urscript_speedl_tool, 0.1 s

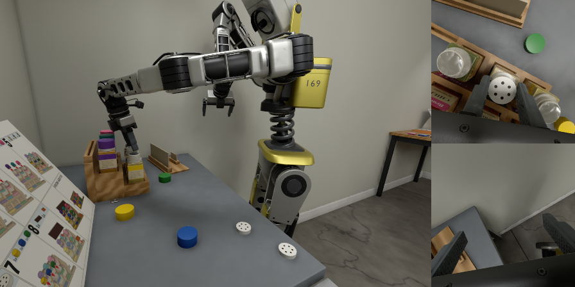R 9 91 938, -9 76 64, 99 0 15, 110. L -301 201 704, 20 96 19, 67 1 -74, 38. Base. Camera 344, 1 25 97, 100 -4 0

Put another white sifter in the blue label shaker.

speedl(in_tool([0.000, 0.000, 0.000, 0.00, 0.00, 0.00]), a=5) # right
rq_move(0) # right
speedl(in_tool([0.016, 0.001, -0.058, 0.00, 0.00, 0.00]), a=5) # left
rq_move(191) # left
set_base([0.000, 0.000, 0.00])
